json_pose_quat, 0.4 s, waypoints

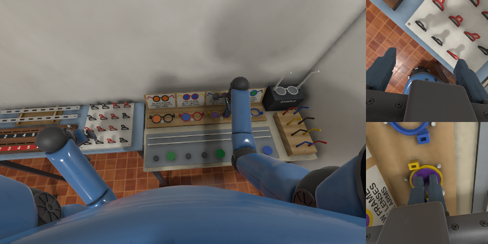R 548 -275 29, 0 0 -100, -100 -1 0, 9. L 369 399 155, 32 20 -93, 53 -85 0, 94. Base. Camera 95 -4 801, 47 -3 -88, -6 -100 0
{"right": {"position": [0.548, -0.275, 0.029], "rotation": [0.000, 0.710, -0.704, 0.000], "gripper": 0.009}, "left": {"position": [0.369, 0.399, 0.155], "rotation": [0.054, -0.943, -0.270, -0.185], "gripper": 0.094}, "base": [0.000, 0.000, 0.000]}

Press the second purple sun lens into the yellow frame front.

{"right": {"position": [0.548, -0.275, 0.025], "gripper": 0.008}}
